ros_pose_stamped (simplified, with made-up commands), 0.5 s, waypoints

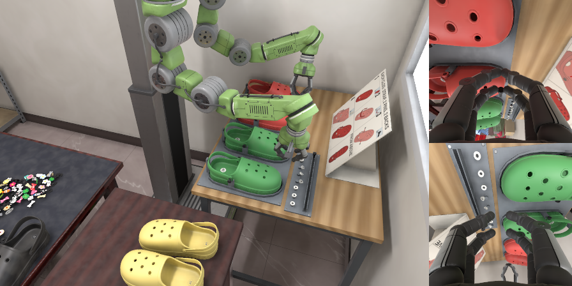R 504 -221 154, -4 31 -95, -100 3 5, 18, tips 18 -17 146, 18 17 146, -18 18 147, -18 -18 147. L 473 225 110, -3 -31 -95, 100 2 -4, 0, tips 18 7 146, 18 -5 146, -18 -11 147, -18 14 147. Base. Camera 549 -1043 898, -28 70 -66, 94 34 -3
right_pose: {position: {x: 0.5042, y: -0.2208, z: 0.1538}, orientation: {x: -0.685, y: 0.711, z: 0.128, w: 0.095}}
right_gripper: {position: 0.0182}
right_thumb: {thumb_x: 0.0184, thumb_y: -0.0170, thumb_z: 0.1463}
right_index: {index_x: 0.0184, index_y: 0.0172, index_z: 0.1462}
right_middle: {middle_x: -0.0184, middle_y: 0.0178, middle_z: 0.1466}
right_ring: {ring_x: -0.0184, ring_y: -0.0176, ring_z: 0.1465}
left_pose: {position: {x: 0.4727, y: 0.2254, z: 0.1102}, orientation: {x: 0.690, y: 0.707, z: -0.121, w: 0.099}}
left_gripper: {position: 0.0000}
left_thumb: {thumb_x: 0.0184, thumb_y: 0.0075, thumb_z: 0.1462}
left_index: {index_x: 0.0184, index_y: -0.0055, index_z: 0.1460}
left_middle: {middle_x: -0.0184, middle_y: -0.0112, middle_z: 0.1472}
left_ring: {ring_x: -0.0184, ring_y: 0.0136, ring_z: 0.1469}
base: {forward: 0.0000, left: 0.0000, turn_left: 0.000}

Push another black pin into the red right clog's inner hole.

right_pose: {position: {x: 0.5027, y: -0.2207, z: 0.1548}, orientation: {x: -0.685, y: 0.711, z: 0.128, w: 0.095}}
right_gripper: {position: 0.0183}
right_thumb: {thumb_x: 0.0184, thumb_y: -0.0171, thumb_z: 0.1462}
right_index: {index_x: 0.0184, index_y: 0.0165, index_z: 0.1464}
right_middle: {middle_x: -0.0184, middle_y: 0.0185, middle_z: 0.1465}
left_pose: {position: {x: 0.4713, y: 0.2251, z: 0.1110}, orientation: {x: 0.690, y: 0.707, z: -0.121, w: 0.099}}
left_thumb: {thumb_x: 0.0184, thumb_y: 0.0050, thumb_z: 0.1454}
left_index: {index_x: 0.0184, index_y: -0.0019, index_z: 0.1444}
left_middle: {middle_x: -0.0184, middle_y: -0.0045, middle_z: 0.1448}
left_ring: {ring_x: -0.0184, ring_y: 0.0067, ring_z: 0.1446}
base: {forward: -0.0798, left: 0.0000, turn_left: -0.002}
